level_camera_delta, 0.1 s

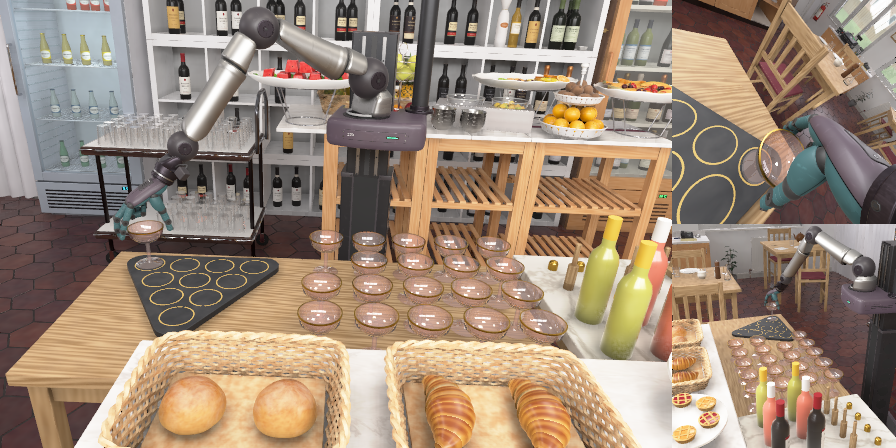R -467 528 1159, -1 100 1, -88 0 -48, 96, tips 15 -12 123, 23 105 124, 6 107 126, -10 41 65, -21 39 60. Base. Camera 639, 1 39 92, 100 -4 0

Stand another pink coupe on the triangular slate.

R500496500t500500500i500500500m500500500r500500500l500500500
